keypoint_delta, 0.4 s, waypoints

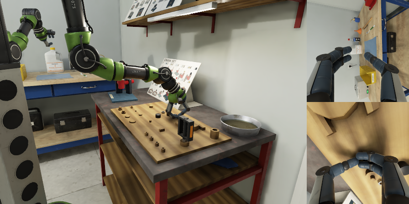R 125 360 882, 8 100 1, -99 8 -15, 0, tips 0 -7 128, 12 5 129, -12 7 129. L -724 -19 1403, -4 30 95, 1 95 -30, 30, tips 0 24 145, 12 -23 146, -12 -23 146. Base. Camera 1223, 0 30 95, 100 -1 0

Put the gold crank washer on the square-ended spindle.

R498493498517499502482502496t500489501i500512501m500509501 L500500500500504499500496501t500500500i500500500m500500500 B500500500
